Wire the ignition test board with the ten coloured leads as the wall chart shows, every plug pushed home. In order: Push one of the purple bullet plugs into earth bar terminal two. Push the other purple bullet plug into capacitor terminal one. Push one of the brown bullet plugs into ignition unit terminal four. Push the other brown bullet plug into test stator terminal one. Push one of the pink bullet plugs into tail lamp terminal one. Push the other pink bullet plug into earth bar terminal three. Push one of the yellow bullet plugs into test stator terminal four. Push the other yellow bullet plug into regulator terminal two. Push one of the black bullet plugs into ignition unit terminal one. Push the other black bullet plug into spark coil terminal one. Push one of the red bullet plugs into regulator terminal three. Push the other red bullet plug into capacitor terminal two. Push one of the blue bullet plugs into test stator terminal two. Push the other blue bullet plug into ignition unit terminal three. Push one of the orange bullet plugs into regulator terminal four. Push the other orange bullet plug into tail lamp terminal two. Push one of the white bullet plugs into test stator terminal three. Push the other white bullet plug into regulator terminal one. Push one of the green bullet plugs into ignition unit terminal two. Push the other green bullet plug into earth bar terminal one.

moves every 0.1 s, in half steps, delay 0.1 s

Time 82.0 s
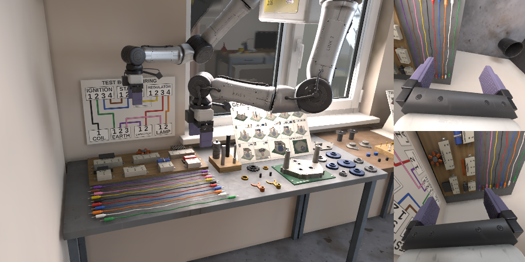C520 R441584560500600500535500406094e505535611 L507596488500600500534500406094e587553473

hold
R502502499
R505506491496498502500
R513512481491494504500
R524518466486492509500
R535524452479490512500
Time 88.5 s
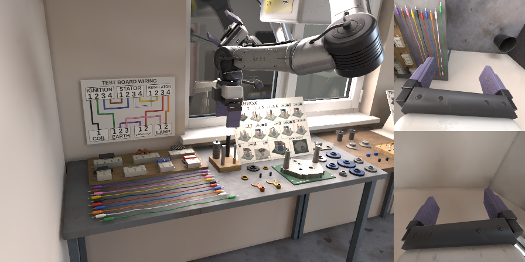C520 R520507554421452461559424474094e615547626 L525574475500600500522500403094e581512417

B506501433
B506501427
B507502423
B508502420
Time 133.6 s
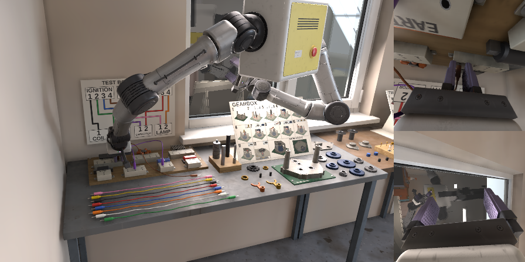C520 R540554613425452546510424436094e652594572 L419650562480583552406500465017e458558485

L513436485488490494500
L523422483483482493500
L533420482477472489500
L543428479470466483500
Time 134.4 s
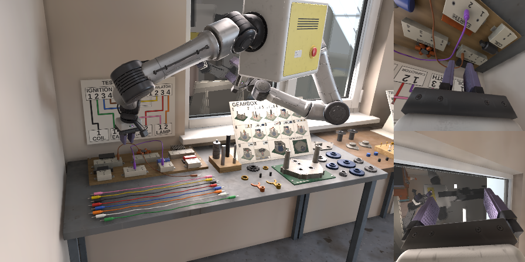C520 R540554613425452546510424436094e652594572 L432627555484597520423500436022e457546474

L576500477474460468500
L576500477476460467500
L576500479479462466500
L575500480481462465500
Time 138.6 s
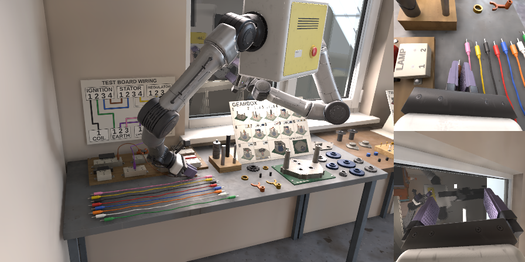C520 R540554613425452546510424436094e652594572 L504658546582554517516507401009e474575481

L479434512499516512500
L472418516497522517500
L461404525498530523500
L451400528500534527500
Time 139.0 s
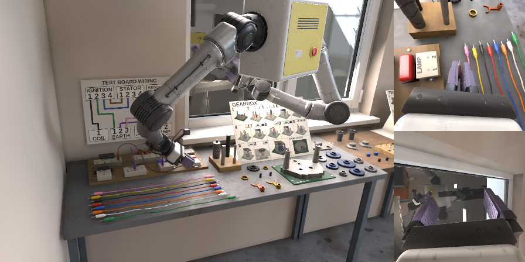C520 R540554613425452546510424436094e652594572 L500645549578561508505506400009e468568480

L444404531500538529500
L438412532503540530500
L430420535505540529500
L425430538508540530500
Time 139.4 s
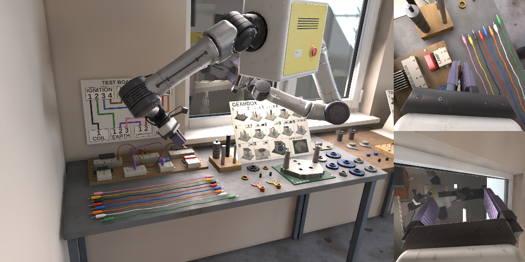C520 R540554613425452546510424436094e652594572 L488625555563577489477505403009e459559484

L421440538509540529500
L418448537512540530500
L414454539516540528500
L412458538517540527500e477470531
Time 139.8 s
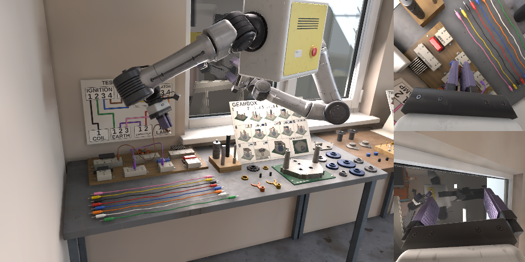C520 R540554613425452546510424436094e652594572 L472612563540589480449503414009e453553492

L408460539518540524500e479468526
L407462538520540524500
L409464537522540523500
L410468534524540522500
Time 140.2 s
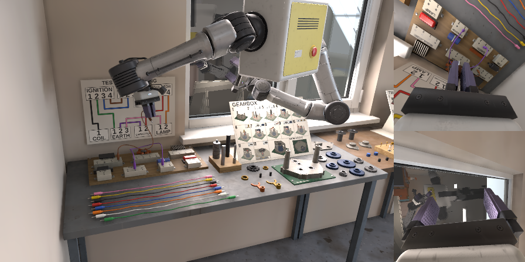C520 R540554613425452546510424436094e652594572 L452603571518597484425502433009e449547498

L418482528527538520500
L428502521529534519500
L452530507531526518500
L476558496535518517500
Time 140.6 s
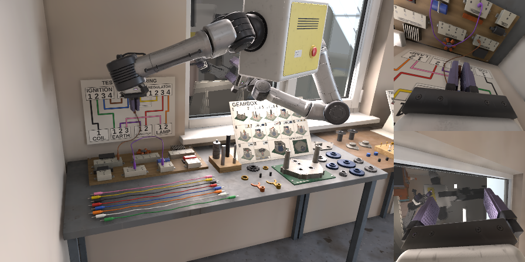C520 R540554613425452546510424436094e652594572 L435599577500600500410500457009e448544497

L500588482538512515500
L518608472540506514500
L528618467539502512500
L527620469537500513500
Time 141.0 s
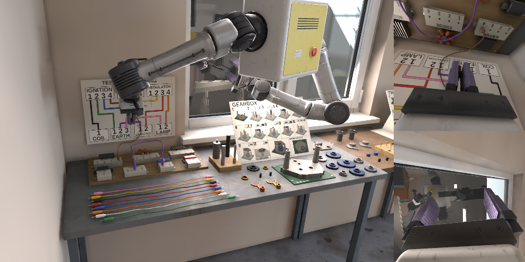C520 R540554613425452546510424436094e652594572 L433615575490596526406499466009e453548486

L522610476534498510500e533538471
L518596482526498508500
L510574489518500505500
L508554494510500502500
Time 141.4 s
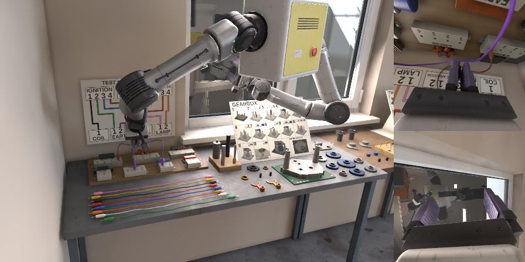C520 R540554613425452546510424436094e652594572 L437638570482586547406499466009e459556479

L503528496
hold
hold
hold
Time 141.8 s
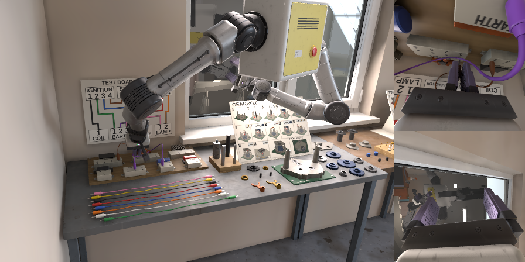C520 R540554613425452546510424436094e652594572 L438645569481584551406500466009e462560480

L501506502502500499500
L501510502
L504508494503500501500
L507504483
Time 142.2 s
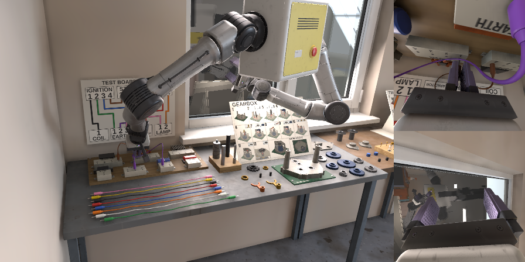C520 R540554613425452546510424436094e652594572 L438646569482583552406500466009e462560480

L508502476
L508500476
L503498492
L497494508
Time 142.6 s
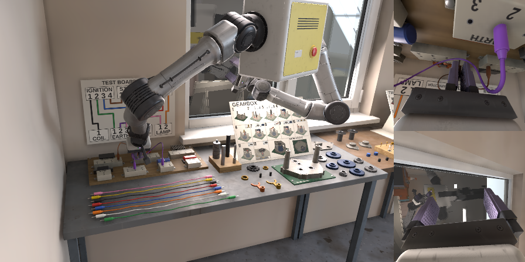C520 R540554613425452546510424436094e652594572 L439647565481583552406500466009e463560477

L492492521
L491492527
L493496519
hold
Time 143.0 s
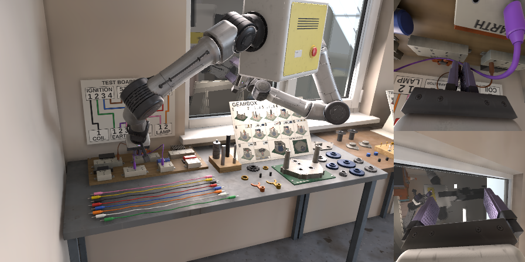C520 R540554613425452546510424436094e652594572 L438645569481583552406500466009e462560479

hold
hold
hold
L500492500
L500484500
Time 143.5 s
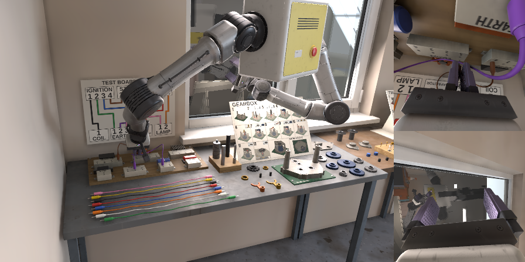C520 R540554613425452546510424436094e652594572 L438645569481583552406500466009e462560480

L499480498497500499500
L501482497
L503490492
L505498487
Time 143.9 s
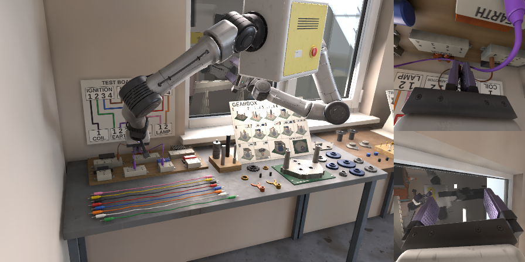C520 R540554613425452546510424436094e652594572 L438641569481584552406500466009e461558478

L504502489
hold
hold
hold
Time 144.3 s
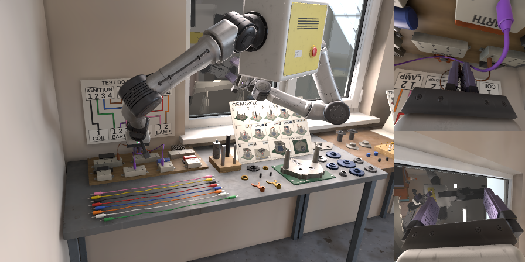C520 R540554613425452546510424436094e652594572 L438641567482584551406500466009e462557477

L500484500
L500468500
L500460500
L500462500
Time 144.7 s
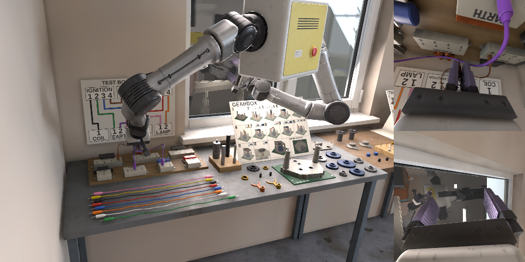C520 R540554613425452546510424436094e652594572 L438638567482584551406500466009e461555476

L501476502
hold
L500500500
hold
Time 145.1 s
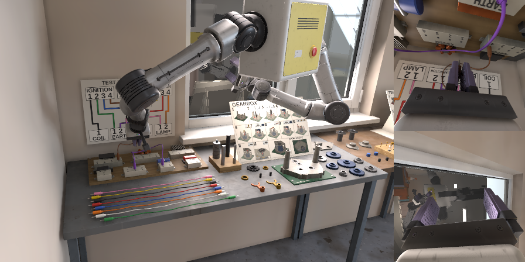C520 R540554613425452546510424436094e652594572 L438633567482584551406500466009e460553474

hold
hold
hold
L506504484
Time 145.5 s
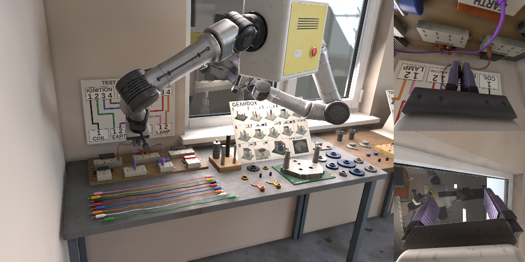C520 R540554613425452546510424436094e652594572 L438633567482584551406500466009e460553474

L513510467
L516520459
L512528465
L507538481
